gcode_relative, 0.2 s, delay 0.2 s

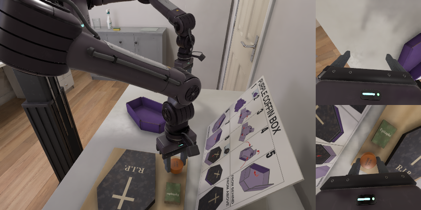R 449 -354 843, 0 0 -100, -91 -42 0, 46. L 537 119 905, -1 0 -100, -62 -78 0, 110. Base. Camera 388 -748 1320, 2 84 -54, 100 -3 -2

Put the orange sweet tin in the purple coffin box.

T1 G91 G1 X-7.2 Y47.9 Z7.6 A-0.1 B0.3 C3.0 S38.3
